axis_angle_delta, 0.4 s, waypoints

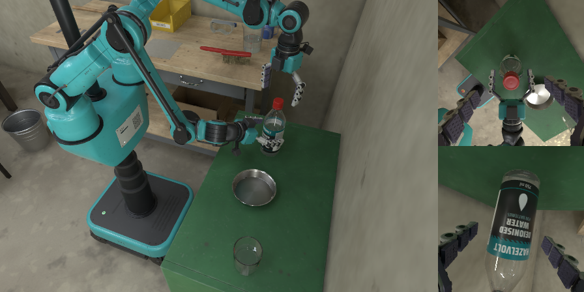R 683 75 109, 59 69 -42, -76 65 0, 116. L 687 81 267, 0 0 -100, 88 -48 0, 116. Camera 771 -706 847, -24 64 -73, 94 35 0

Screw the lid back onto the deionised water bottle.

right position: -4.0 -4.6 3.3; rotation: -0.10 -0.03 0.99 0.1; gripper: 11.5
left position: -1.7 0.2 4.6; rotation: 0.36 -0.50 0.79 0.1
